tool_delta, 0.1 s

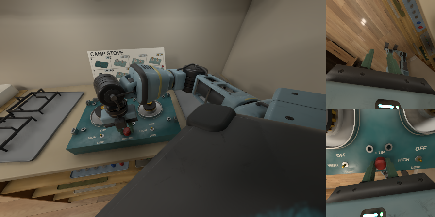R -152 391 249, -1 100 0, 96 1 29, 30. L -424 252 -128, 0 100 0, 71 0 71, 38. Base. Head -46 46. Camera 472, 0 72 69, 100 0 0

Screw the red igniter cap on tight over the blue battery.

R501500500500500551490 L500500500500500500500 B500500500
